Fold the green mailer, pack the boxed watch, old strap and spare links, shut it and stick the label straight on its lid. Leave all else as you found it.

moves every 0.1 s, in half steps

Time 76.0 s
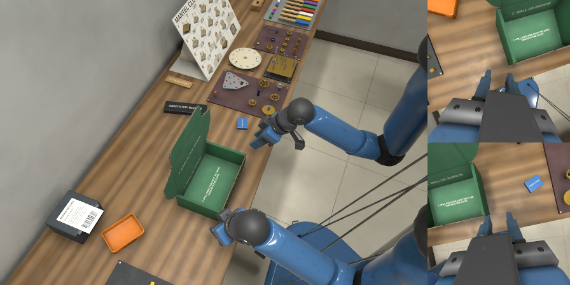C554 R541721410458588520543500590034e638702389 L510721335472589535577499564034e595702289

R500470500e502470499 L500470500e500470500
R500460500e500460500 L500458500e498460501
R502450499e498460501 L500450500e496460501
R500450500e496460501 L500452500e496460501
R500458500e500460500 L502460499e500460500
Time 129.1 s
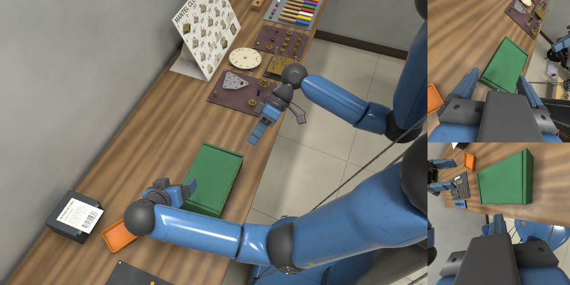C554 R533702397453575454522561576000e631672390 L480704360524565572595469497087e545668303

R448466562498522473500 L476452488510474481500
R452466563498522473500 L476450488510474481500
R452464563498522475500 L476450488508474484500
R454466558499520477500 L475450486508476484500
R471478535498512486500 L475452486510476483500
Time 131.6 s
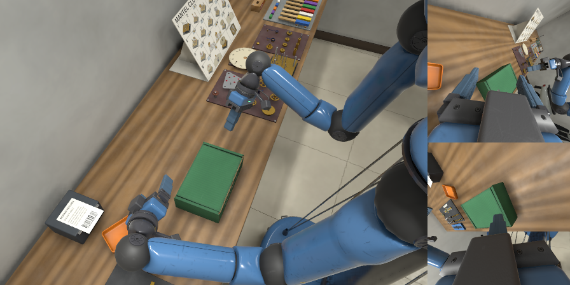C554 R518713416465585461553553566000e604692404 L467700353504547588573439529087e543687298

R500536500e498540501 L500534500e500540500
R500524500e494538502 L500522500e498538501
L500510500
R502500499
hold
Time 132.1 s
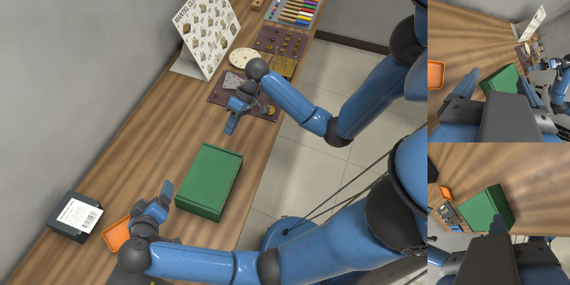C554 R518719416465585461553553566000e603699404 L466705353504547588573439529087e542694298

hold
hold
L489506494503486492460
L475512486508474484460
L470514484510472481460
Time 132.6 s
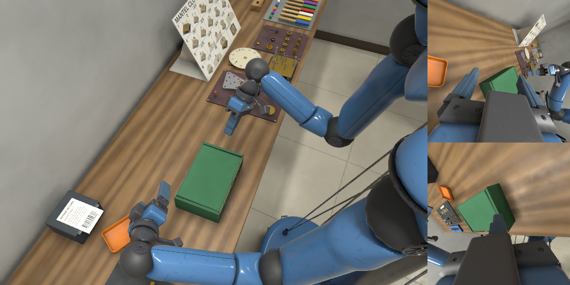C554 R518719416465585461553553566000e604699404 L465706352500545589568435533087e544695298

L469514482510472481500
L472514484510470481460
L472514484510470481472
L469512482510470481500
L469514482510472481500
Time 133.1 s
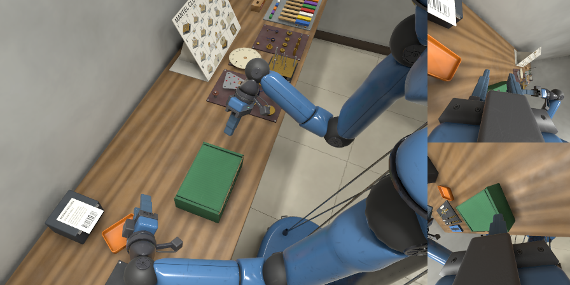C554 R518719416465585461553553566000e604699404 L455710347480538590541419543040e546695296

L472516484510472481500
L472514484510470481500
L471514482510470481500
L469514482510472481500
L469516482510472481500
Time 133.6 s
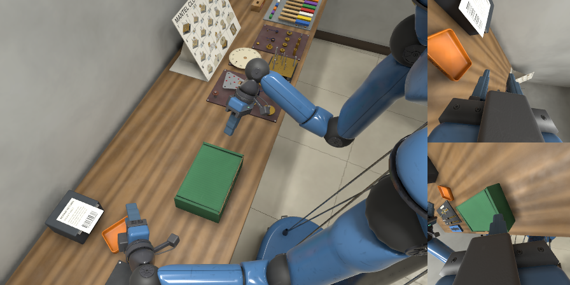C554 R518719416465585461553553566000e604699404 L448714343464535587516411542040e548696296

L470516480508470482500
L470516480508470482500
L471514482510472481500
L473516481510472481500
L473516481510470481500
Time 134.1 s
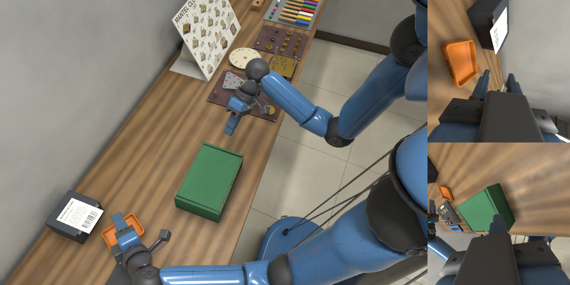C554 R518719416465585461553553566000e604699404 L438719337447536576485407533040e550696296

L473516481510470481500
L471516482510472481500
L470516480510472481500
L475516480508472482500
L487508488504482490500
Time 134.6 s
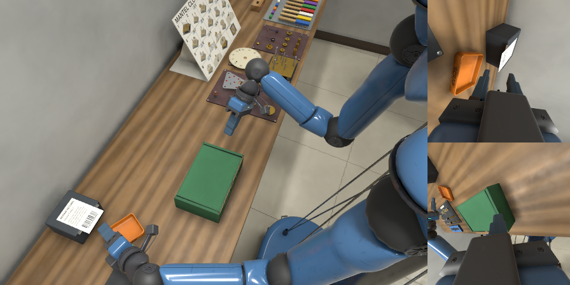C554 R518719416465585461553553566000e604699404 L430724331434541563460410517040e549696297

L497502497
L500500500
hold
L495502504
L471516525
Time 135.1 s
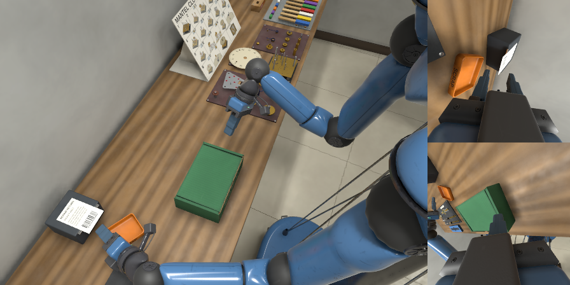C554 R518719416465585461553553566000e604699404 L430724331433541562459410516040e549696297

L445528544
L440518548
L452502541
L473494524
hold
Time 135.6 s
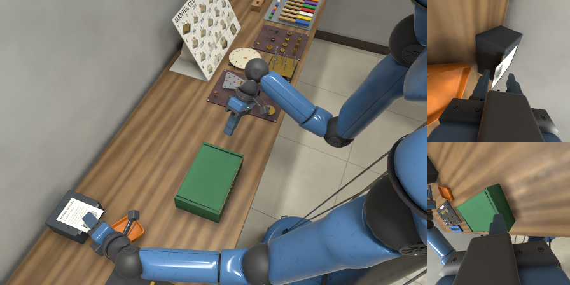C554 R517719416465585461553553566000e604699404 L417728342433541562459410516040e535691300

hold
L502498499500500500495
hold
hold
hold
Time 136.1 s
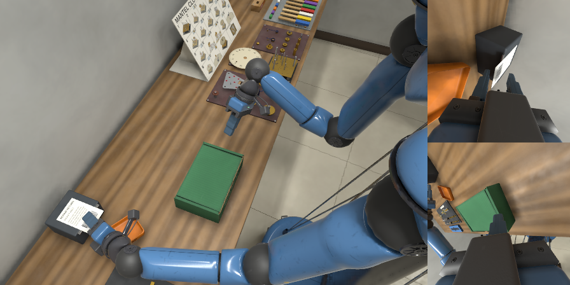C554 R518719416465585461553553566000e604699404 L417728342433542562459410516040e535691300

L500498500500500500495
hold
L500500500500500500495
L500500500
L500500500500500500495
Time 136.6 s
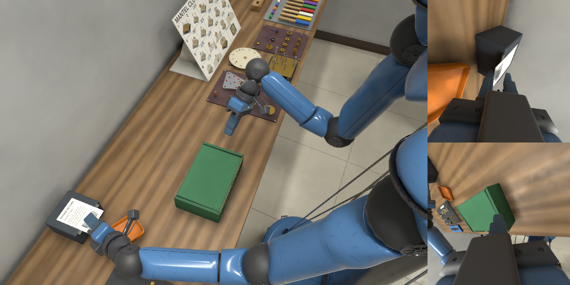C554 R518719416465585461553553566000e604699404 L417728342433542562459410516025e535691300

hold
L502500499500500500495
L502498499
L500498500500500500495
hold
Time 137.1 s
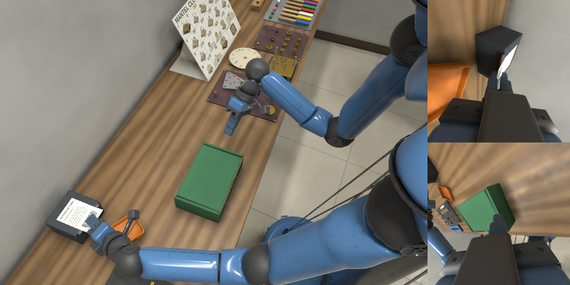C554 R518719416465585461553553566000e604699404 L417727342433542562459410516010e535691300

L500500500500500500497
hold
L500500500500500500497
hold
R495498498501502497500 L506506498
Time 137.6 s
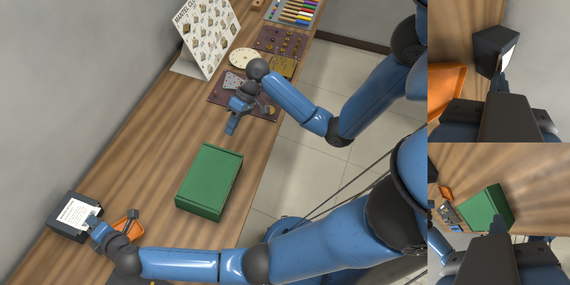C554 R518719416465585461553553566000e604699404 L416726342433540562460410516000e535690300

R471490488501506491500 L511490495
R449482476498512486500 L519466492
R439478473498514484500 L530436488
R439478471497514482500 L540416486
R440476470498514484500 L540408486
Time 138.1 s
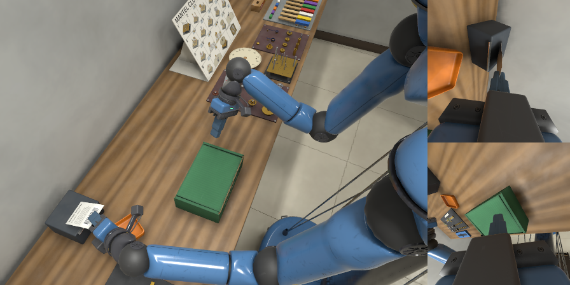C554 R505715410473589463566545559000e589696407 L423714339433542562459410516000e542694299

R444478473499514487500 L541414490
R465486484499510492500 L559448513504500505500
L581484538506500508500
R503500501500500500500 L593500548506502510500
L596500549509502511500
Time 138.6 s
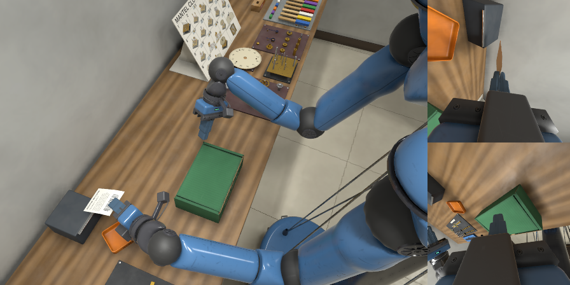C554 R497712406476590464573541554000e581692407 L441702345431536563463408513000e559699299

L593500548509500511500
L591502547508500510500
L591504547508502510500
L591504547506502510500
L593502548506502510500
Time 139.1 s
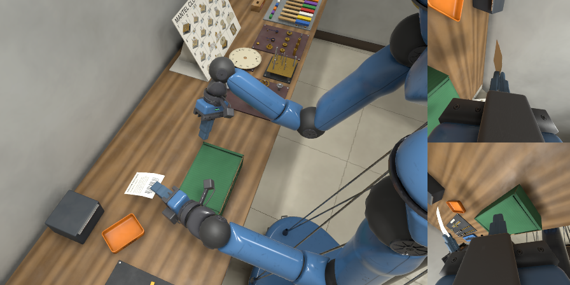C554 R497712406476590464573541554000e581692407 L465703357429526565472404507000e584700294

L593502548507502508500
L591504547500500500500
L590508545494500492500
L590510545492502486500
L590510545489502483500
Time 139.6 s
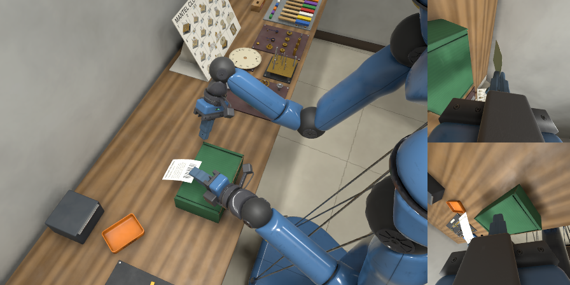C554 R497712406476590464573541554000e581692407 L493704371429528565470405508000e595697281

L590510545486500482500
L589510544489500483500
L559506528493500488500
L521502509
hold
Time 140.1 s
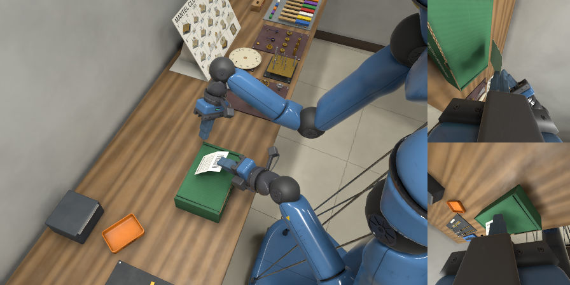C554 R497712406476590464573541554000e581692407 L511706380433541562459410516000e588696274

hold
L493528503
L489554505
L493548503
R498502494 L500532500
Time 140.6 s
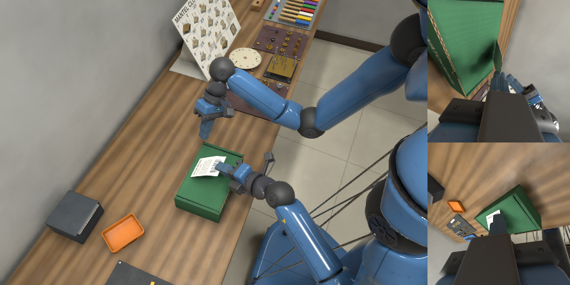C554 R497712406476590464573541554000e581692407 L510714380434541562459410516000e588696275

R494514470 L509532496
R490528444 L517540493
R485532433499498498500 L519546492
R486534434 L517542493
R488546444 L509526496
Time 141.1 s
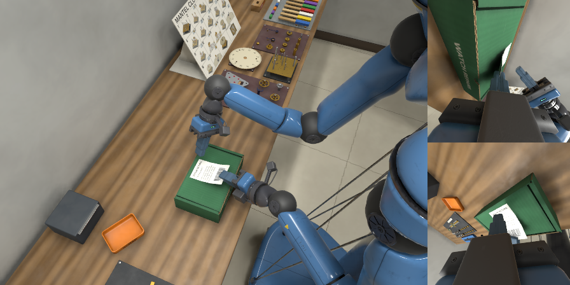C554 R494719392478590464573540555000e582693402 L513725379434541562459410516000e589696272

R493556457
R498546475
R503532492 L500498500500500500514
R502516499
R503508501
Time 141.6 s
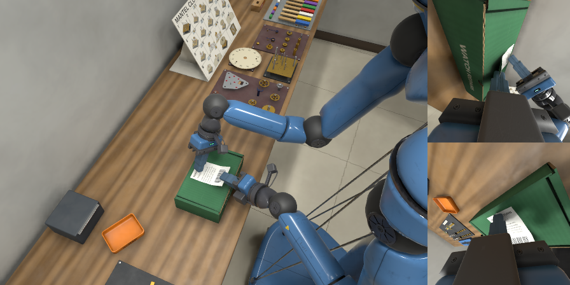C554 R493729386477590464573541555000e584694400 L513726379433541562459410516000e589695271

hold
hold
hold
hold
L500498500
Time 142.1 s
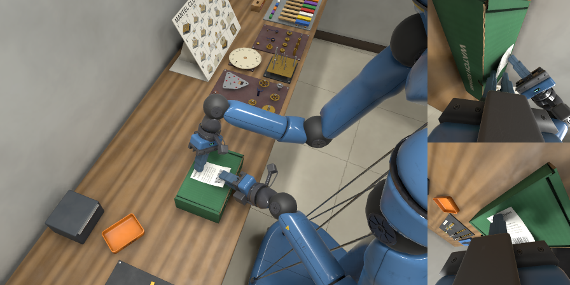C554 R493729386477590464573541555000e584694400 L513726379434541562459410516014e589695271

L504494498
L524488484498500496500
L545490468496500491496
L555508465492500481500
L549532471489500472496
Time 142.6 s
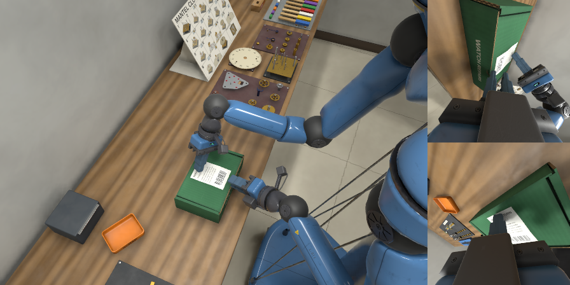C554 R493729386476590464573541555000e584694400 L522726373437548561452414519014e589693264

L524560496486500467500
R506508500 L502572521486500467500
R521508494 L493546520492500480500
R541510485 L491514510
R553512481 L493506505499500498497
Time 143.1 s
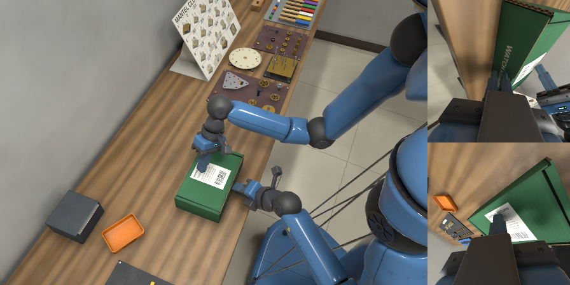C554 R497729385476590464573542555000e588696399 L525737374449566556435428525010e589695269

R554512480
R552512479 L494502502500500500497
R552514479
R554514480
R554510480 L499496503
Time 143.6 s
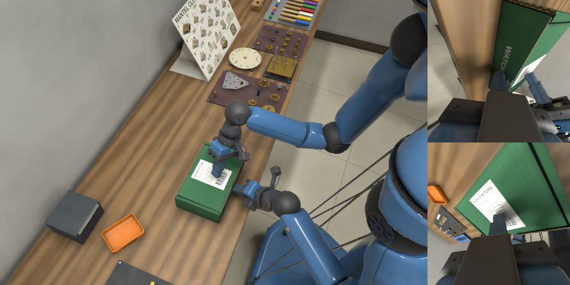C554 R508729381475590465572542555000e600699398 L524738374449566555435428525000e589695270

R539488484 L512478497
R520462496498500494540 L523456488503500501540
R520450528499500498540 L508452462500500500540
R537456558499500498540 L483454438500500500540
R547460572501500502540 L472456427500500500540
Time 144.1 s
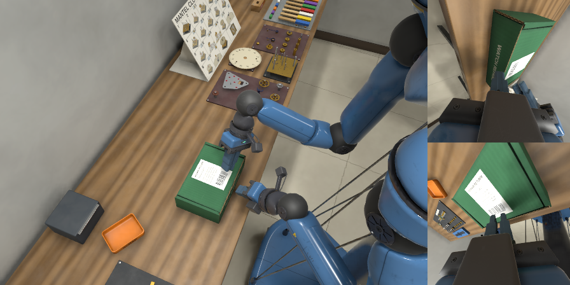C554 R518720385477590464573541555017e604700398 L525728366450566556435429525000e594692264

R549460573501502508533 L472456427501500502540
R549460573502506514500 L473454429501500502535
R547460572503508518500 L472454427
R545462572504510520500 L470456428
R542464567506510519500 L473460433
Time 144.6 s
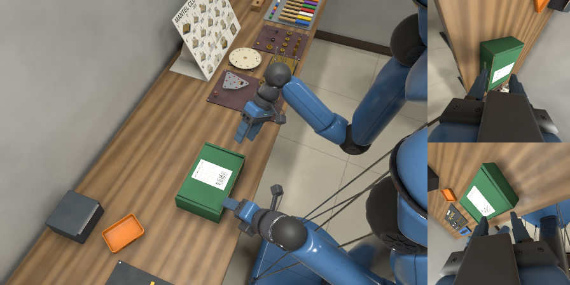C554 R531709405462586467570550551050e616700397 L518715346449565556435428525050e617687274

R526478541505506511500 L483476459
R508494514 L494492485
hold
L497502499
hold
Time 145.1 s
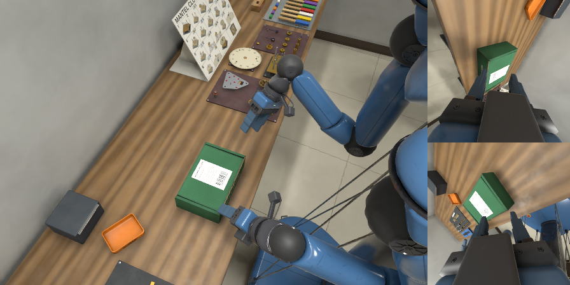C554 R534706411457585470569553550050e618700396 L516712341449565556435428525050e620687282

hold
hold
hold
hold
hold
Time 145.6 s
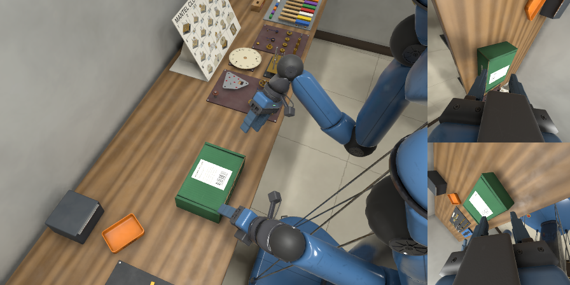C554 R534706411457585470569552550050e618700396 L516712341449565556435428525050e620687282

hold
hold
hold
hold
hold
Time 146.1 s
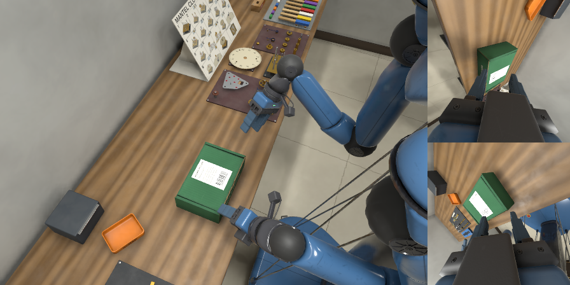C554 R534706411457585470569552550050e618700396 L516712341449565556435428525050e620687282

done
